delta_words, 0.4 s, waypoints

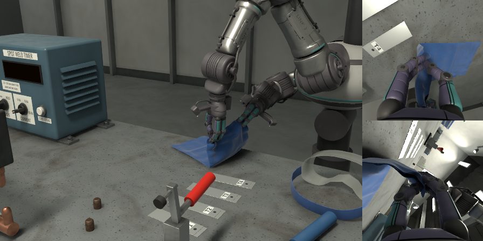R 145 317 885, -52 17 -84, 45 -78 -44, 0, tips 0 -4 97, 8 2 98, -8 5 98. L 71 335 833, -6 99 8, -52 -10 85, 0, tips 0 6 97, 8 -1 98, -8 -2 98. Camera 1272, -1 33 94, 100 2 0

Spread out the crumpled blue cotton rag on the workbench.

R right 2 down 3 near 2 tipaway 0t500517490i500484492m500487494 L right 2 down 3 near 2 tipaway 0t500483490i500514492m500514493
